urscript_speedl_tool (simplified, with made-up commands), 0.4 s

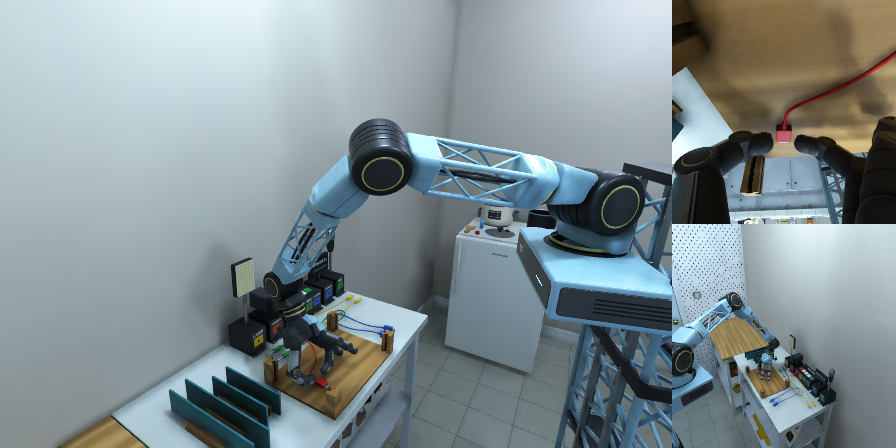R -41 680 836, 36 90 -26, 66 -5 75, 24, tips 0 -25 158, 30 121 160, 0 23 160, -30 125 157. Camera 710, 0 28 96, 100 -1 0

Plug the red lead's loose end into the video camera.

speedl(in_tool([0.010, -0.002, 0.017, 0.00, 0.00, 0.00]), a=5)
rq_move(214)
set_thumb([0.000, 0.000, 0.000])
set_index([0.000, 0.000, 0.000])
set_middle([0.000, 0.000, 0.000])
set_ring([0.000, 0.000, 0.000])
